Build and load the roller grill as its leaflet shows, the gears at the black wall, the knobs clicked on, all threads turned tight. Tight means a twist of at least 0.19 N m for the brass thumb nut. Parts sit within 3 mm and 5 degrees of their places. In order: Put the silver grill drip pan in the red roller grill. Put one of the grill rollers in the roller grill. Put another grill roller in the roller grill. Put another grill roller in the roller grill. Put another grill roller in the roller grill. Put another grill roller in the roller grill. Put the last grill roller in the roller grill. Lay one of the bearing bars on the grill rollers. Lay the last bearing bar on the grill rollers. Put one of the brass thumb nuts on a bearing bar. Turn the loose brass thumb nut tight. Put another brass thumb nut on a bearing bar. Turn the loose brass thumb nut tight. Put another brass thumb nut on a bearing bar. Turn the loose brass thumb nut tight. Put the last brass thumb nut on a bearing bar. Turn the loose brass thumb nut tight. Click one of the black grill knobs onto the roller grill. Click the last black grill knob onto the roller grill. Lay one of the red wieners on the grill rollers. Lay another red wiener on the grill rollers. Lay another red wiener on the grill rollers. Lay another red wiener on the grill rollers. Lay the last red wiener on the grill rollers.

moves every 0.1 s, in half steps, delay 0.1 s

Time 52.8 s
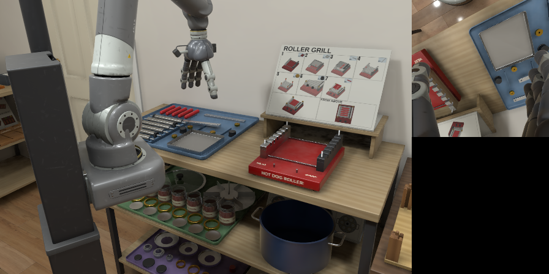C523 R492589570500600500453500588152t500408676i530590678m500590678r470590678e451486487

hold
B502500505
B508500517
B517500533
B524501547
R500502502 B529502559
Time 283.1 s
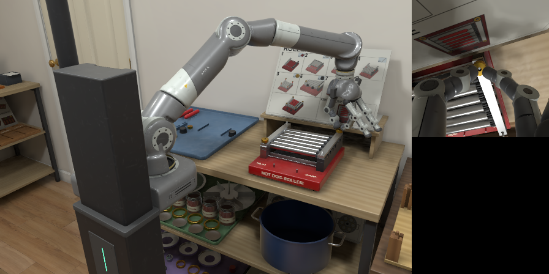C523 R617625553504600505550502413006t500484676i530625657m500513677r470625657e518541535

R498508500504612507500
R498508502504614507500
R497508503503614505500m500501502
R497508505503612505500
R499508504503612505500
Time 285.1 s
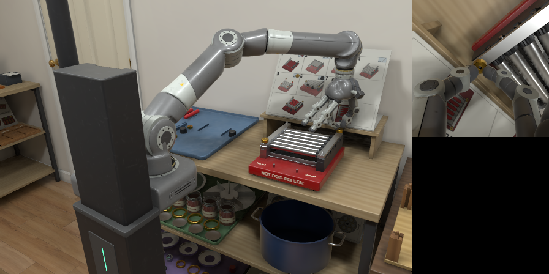C523 R616624553503600505405505469006t500484676i530625657m500514678r470625657e516551548

R500500498497390495500
R500500500497390495500
R502500500497390495500
R500498500497392495500
R500498500497394495500
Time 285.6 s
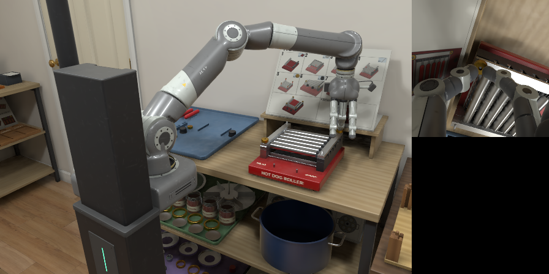C523 R617624553503600505482505402005t500484676i530625657m500513678r470625657e517544540

R500500500497394495500
R502500500497394495500
R500502500497410497500
R500508500500450498500
R500514500500498500500
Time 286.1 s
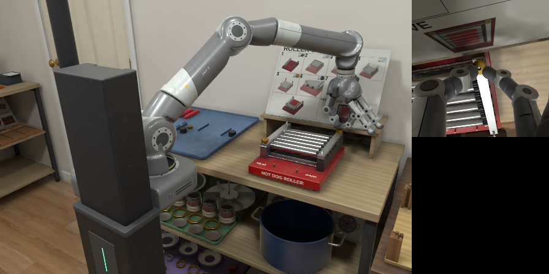C523 R617624553503600505572501431005t500484676i530625657m500513678r470625657e519540533

R498512502502554502500
R497512503503594505500m500502501e492514530
R496510501504608507500m500502502e493520534
R497510503504612507500m500503502e493522534
R497510503506614507500
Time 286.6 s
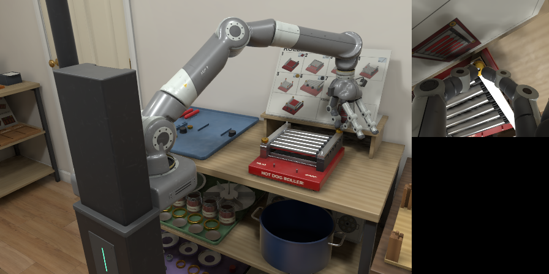C523 R617625553504600505529503404004t500484676i530625657m500512677r470625657e518542537

R497508503506614507500
R497508503504612507500
R497508505504612507500
R499508506503614505500m500502502
R499508506503614505500
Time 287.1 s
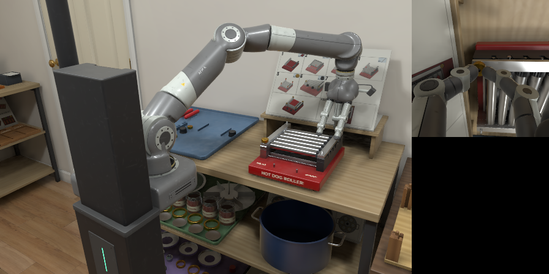C523 R617625553503600505430506429005t500485676i530625657m500513677r470625657e516547545

R499508506503612505500
R501508506505612505500
R501504506505588503500
R501498506502542502500
R501494506500486500500
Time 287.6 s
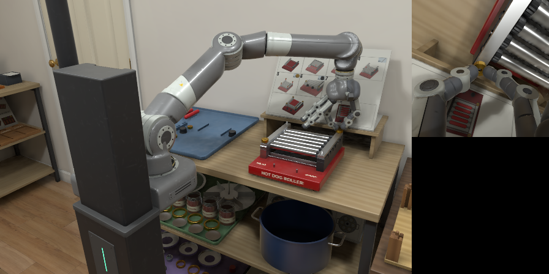C523 R616625553503600505402502520006t500485676i530625657m500514679r470625657e515554552

R500494502497432497500
R500496498497398495500m500499499
R500498498497390495500e501474477
R502498500497390495500
R502500500497390495500
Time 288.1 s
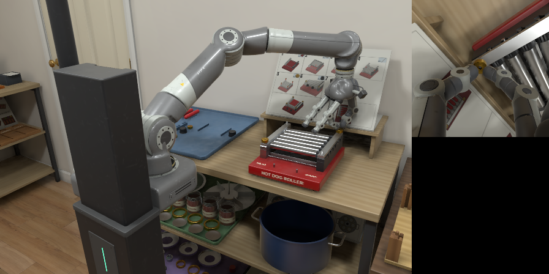C523 R616624553503600505409505459006t500485676i530625657m500514679r470625657e516550547

R502500498497390495500
R500498500497390495500
R500498502497390495500
R502500500497392495500
R502500500497394495500
